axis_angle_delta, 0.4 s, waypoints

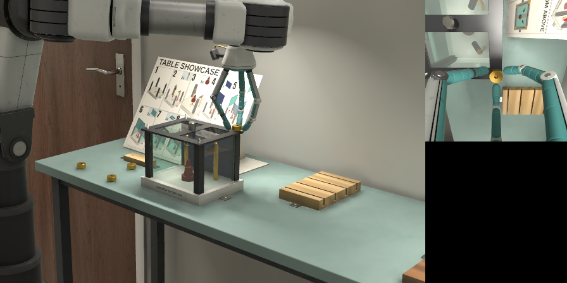R 533 -231 172, 0 0 -100, 86 -50 0, 32, tips 0 -22 199, 19 11 200, -19 11 199. Base. Camera -795 -1332 637, 72 64 -28, 67 -74 1

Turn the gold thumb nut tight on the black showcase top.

position: 0.1 0.0 0.0; rotation: 0.00 0.00 1.00 34.8; gripper: 3.2; thumb: 0.0 0.0 0.0; index: 0.0 0.0 0.0; middle: 0.0 -0.1 0.0
base: 0.0 0.0 0.0
